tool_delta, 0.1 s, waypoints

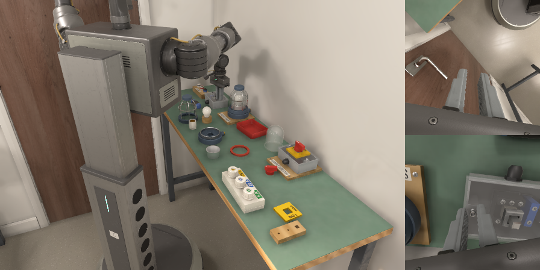R 82 672 1577, 0 100 0, -63 0 77, 14. L -390 286 1567, 0 100 0, -50 0 -87, 17. Base. Camera 1585, -1 50 87, 100 2 0

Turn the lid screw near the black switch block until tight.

R499500499501500390500 L500501499500499500500
